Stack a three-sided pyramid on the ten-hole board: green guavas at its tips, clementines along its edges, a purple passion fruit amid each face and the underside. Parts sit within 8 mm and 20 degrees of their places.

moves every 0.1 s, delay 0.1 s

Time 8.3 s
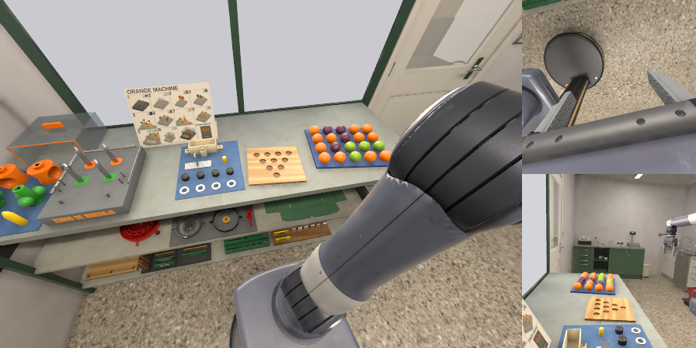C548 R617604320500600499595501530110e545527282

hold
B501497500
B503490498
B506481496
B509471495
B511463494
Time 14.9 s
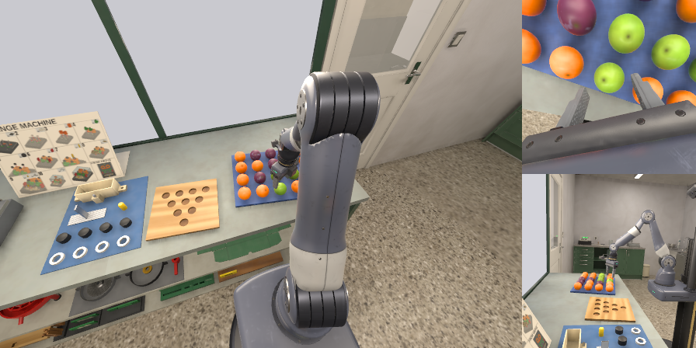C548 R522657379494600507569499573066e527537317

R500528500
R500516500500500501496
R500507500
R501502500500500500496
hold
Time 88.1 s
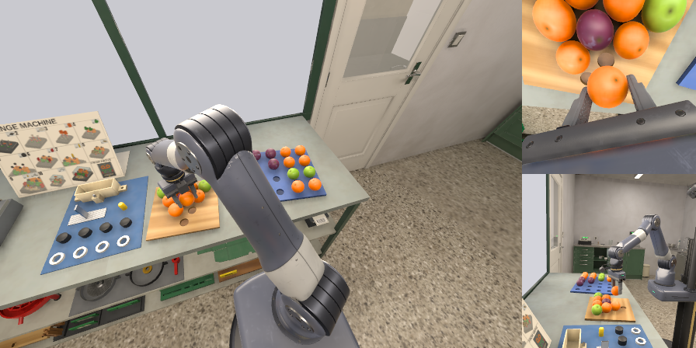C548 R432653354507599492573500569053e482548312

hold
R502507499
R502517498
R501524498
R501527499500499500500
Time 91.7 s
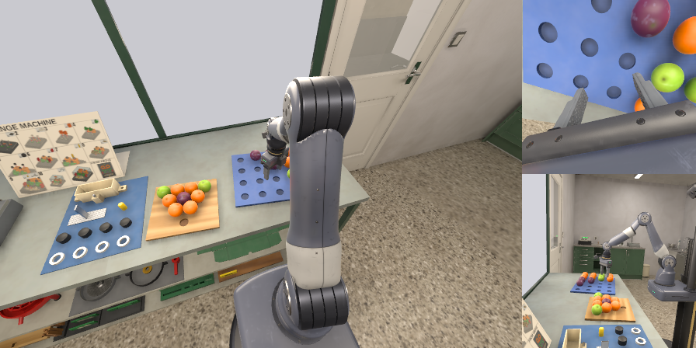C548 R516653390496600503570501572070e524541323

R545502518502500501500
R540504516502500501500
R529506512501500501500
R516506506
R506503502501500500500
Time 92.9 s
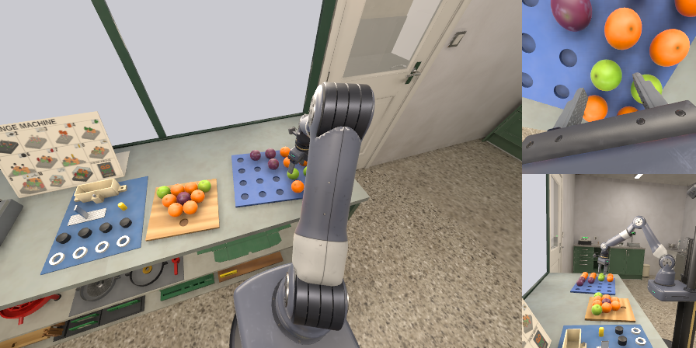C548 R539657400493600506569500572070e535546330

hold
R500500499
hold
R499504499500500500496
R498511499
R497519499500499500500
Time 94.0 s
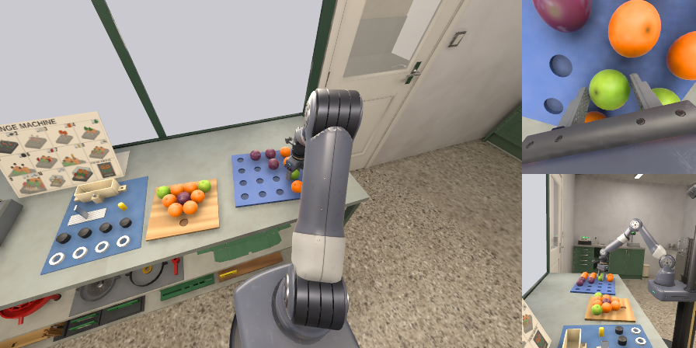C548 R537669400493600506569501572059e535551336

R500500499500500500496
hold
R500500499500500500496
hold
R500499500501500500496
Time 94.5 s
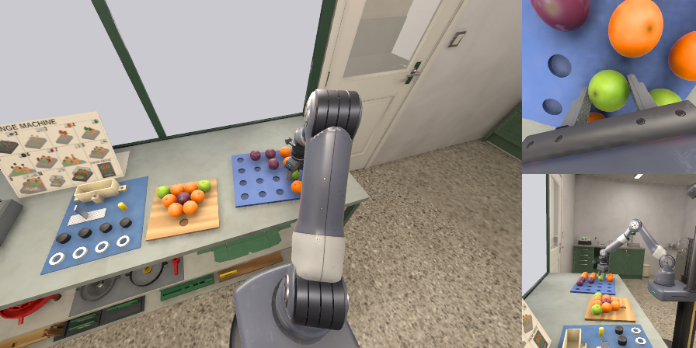C548 R537670400493600505569501572055e535552337

hold
R500499499500500500506
R501495499
R501488499
R497477497
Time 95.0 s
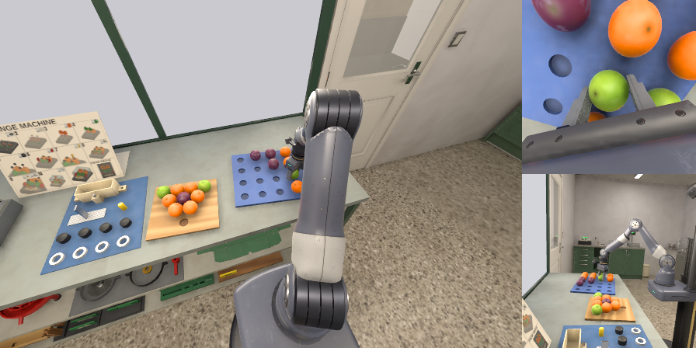C548 R537669400493600506569500572053e535552336

R490466494500501500506
R478464488500502500500
R465472481500504500500
R455482476500505500500
R452491474500505500500
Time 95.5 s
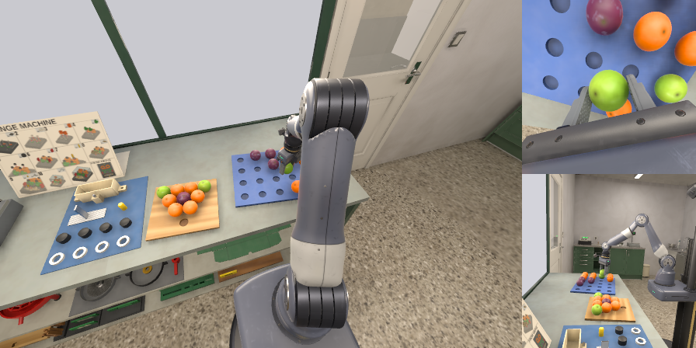C548 R526654394494600506572500569053e529542326

R451496473500505501500
R452498474500505501500
R451498473499505501500
R451499473499505501500
R452499474500505500500
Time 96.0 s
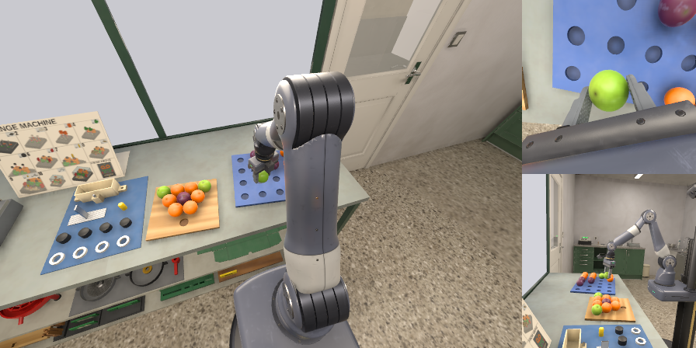C548 R496652378495600507579500561053e516536314

R452499474500505500500
R452498474500505501500
R452498474500505501500
R452499474500505501500
R452499473499505501500
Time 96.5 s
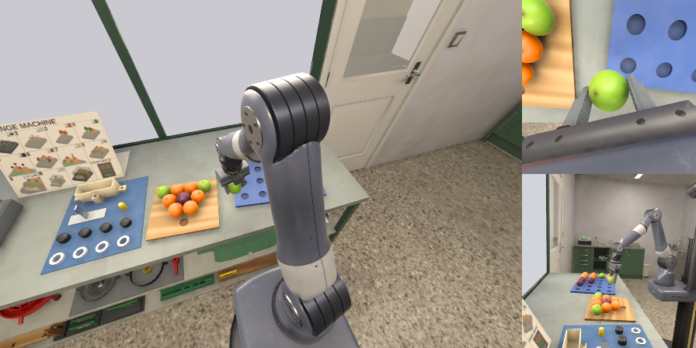C548 R472651366496600508584499554053e508535309

R452499474499505501500
R453498475500504501500
R452498474500504500500
R452499474499505500500
R454501475499505501500
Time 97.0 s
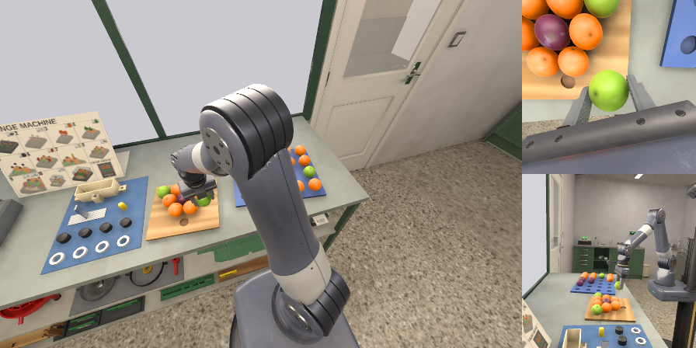C548 R442651350497600508589499545053e493538303

R456502475500505501500
R465504480500504501500
R478506488
R489505494500501501500
R496501498500501500500
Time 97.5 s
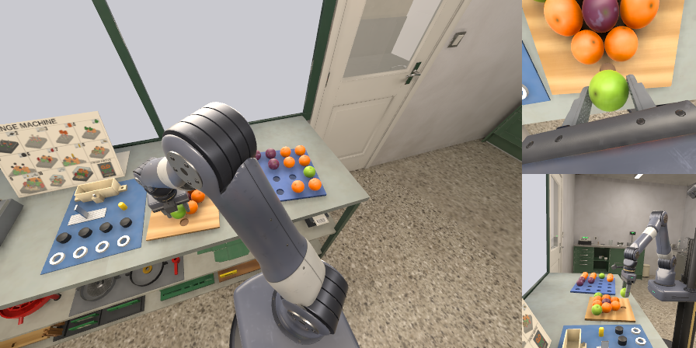C548 R426654341497600508592500540053e484542301

hold
hold
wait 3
R503499500
hold
hold
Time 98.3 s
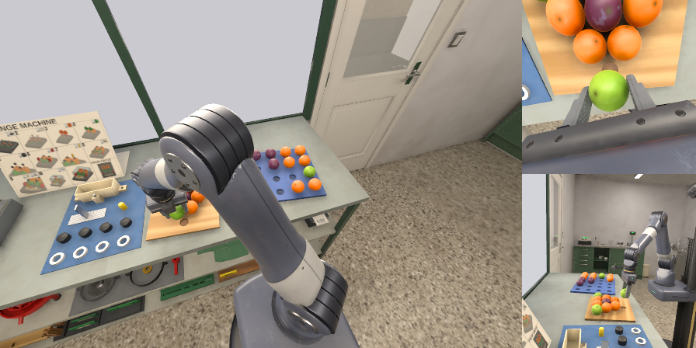C548 R426654341497600508592500539053e483542301

hold
R501508500
R501517501500500501500
R501524501
R501527501
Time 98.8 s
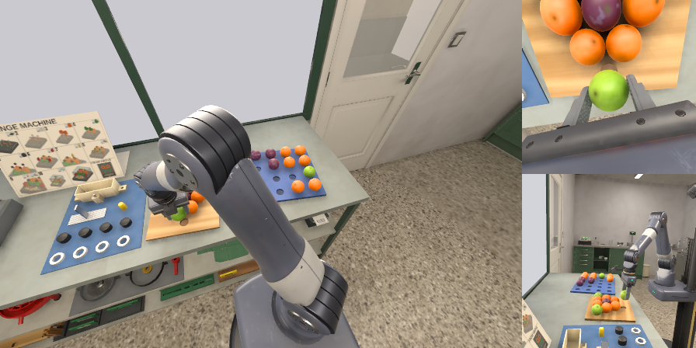C548 R426658342497600508592500539053e482544302

R501523500
R502515500
R502508499
R501504499500500500513
R500501500
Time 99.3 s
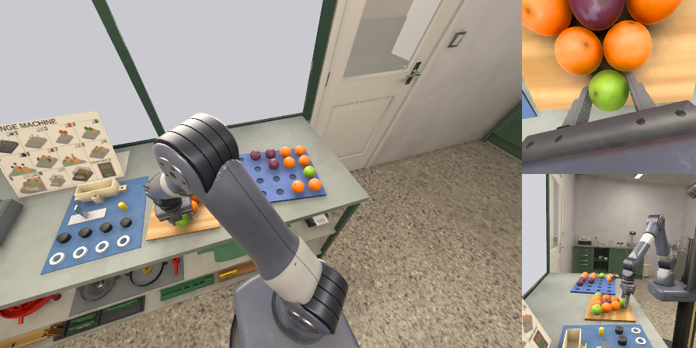C548 R426669342496600508592500539053e477548305

hold
hold
hold
hold
R502492499
R503484499
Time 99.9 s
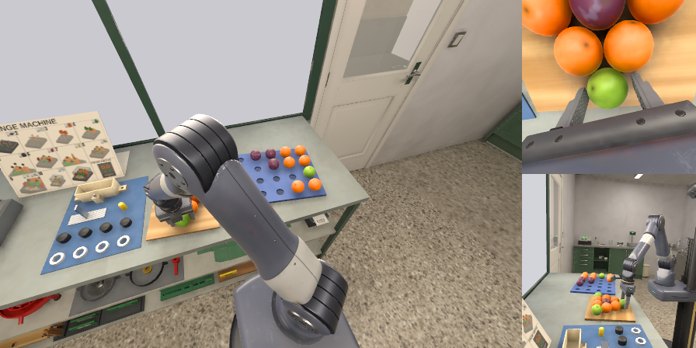C548 R426669342496600508592500539066e477549306

R509474500
R518469502500499500504
R532473508500497500500
R544482513500495500500
R550490516501495500500
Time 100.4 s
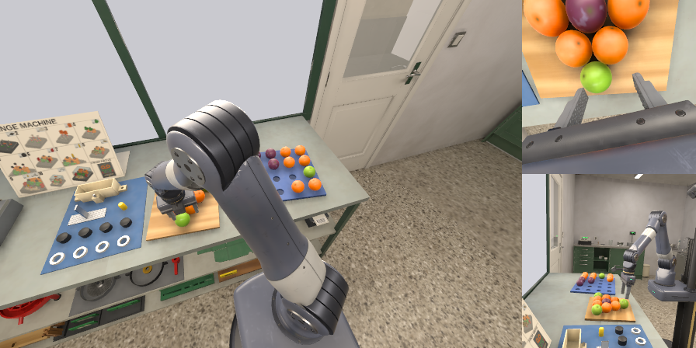C548 R436656344496600508591501542070e490539302

R552495517501495500500
R552498517500495499500
R551499517500495499500
R551499517500495500500
R551499517500495500500
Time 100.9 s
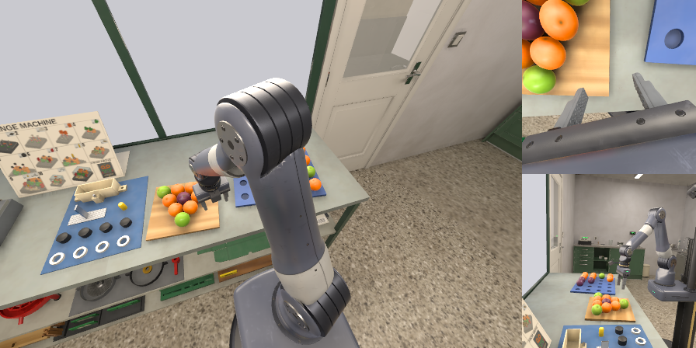C548 R461654352495600508587501550070e502534303

R551499517501495499500
R551499518501495499500
R551498518500495499500
R551499517500495499500
R551499517501495499500
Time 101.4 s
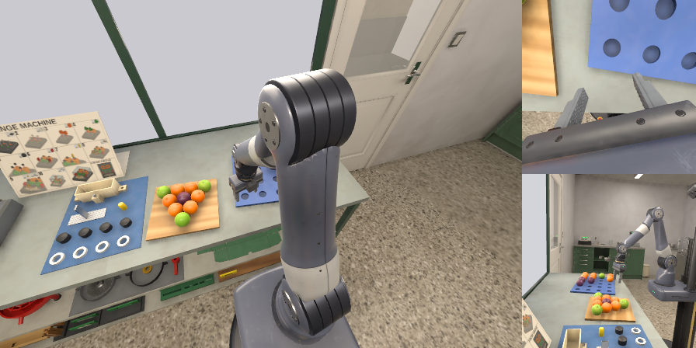C548 R489653362494600507581501558070e514532305

R551499517501494499500
R550499517500494499500
R551500517500495499500
R551500518500495499500
R550500518500495499500
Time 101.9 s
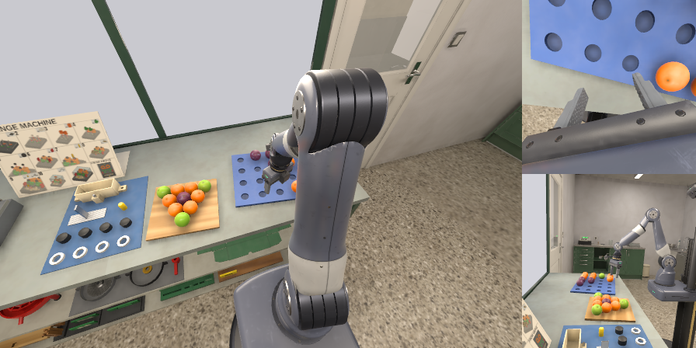C548 R517653371494600507575500566070e525533310

R548501517500495499500
R544503515501496500500
R532506510501497500500
R518506506500498499500
R507504503
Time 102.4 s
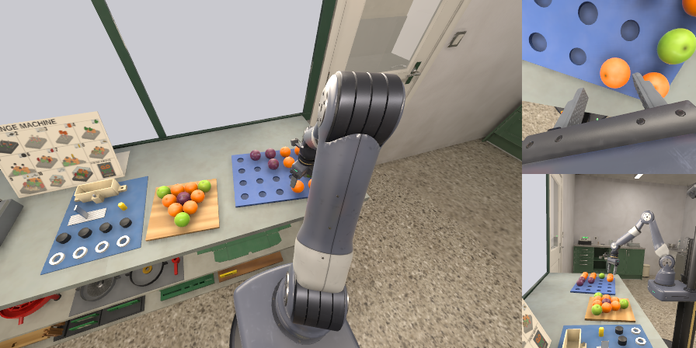C548 R540655379493600506569500572070e535537316

hold
hold
hold
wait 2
R499500499
hold
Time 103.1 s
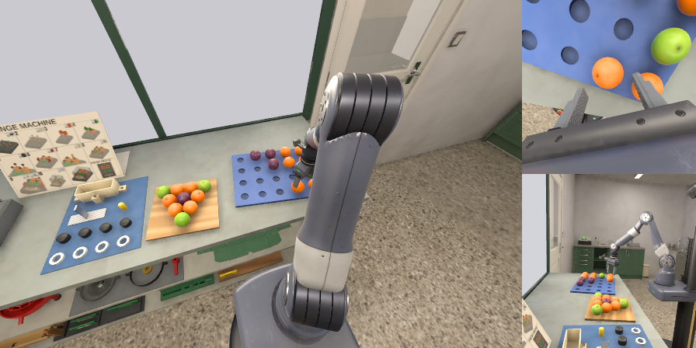C548 R542656380494600506569500573070e535537318

R499499499
hold
hold
R499508500500500500496
R498517502
R497525502500499500500
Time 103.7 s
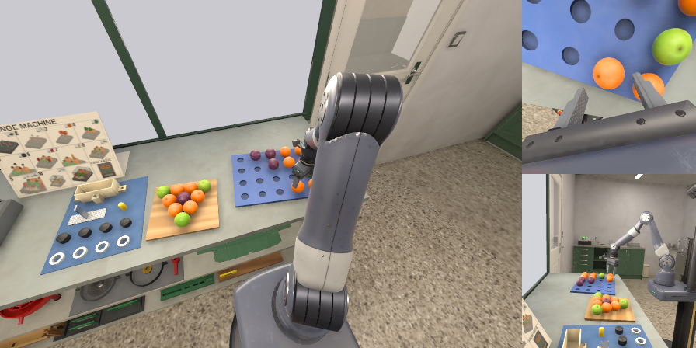C548 R541657380494600506569500573066e535538319

R498527502500499500496
R498522501
R499514501501500500496
hold
R500501499500500500496
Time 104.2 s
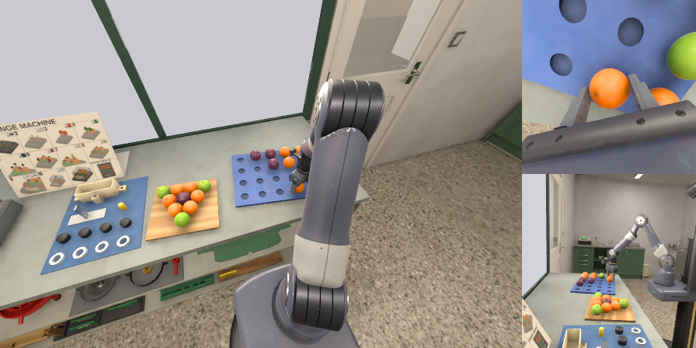C548 R540669381494600506568500573058e536543327

hold
R500500499500500500496
hold
R500499499500500500496
hold
R500499500500500500506
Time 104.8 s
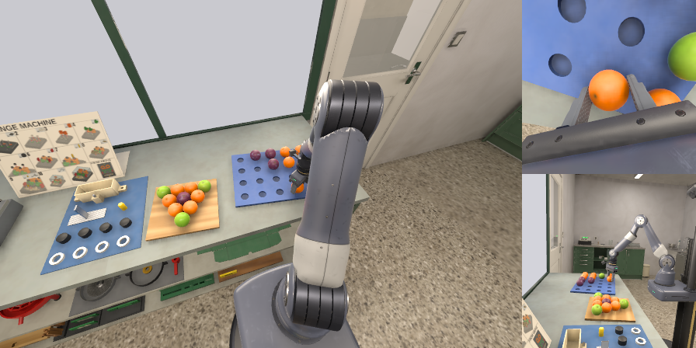C548 R540670381494600506568500573054e536544327

R500498500
R500492499
R500483499
R495470499
R487459499
R473460497
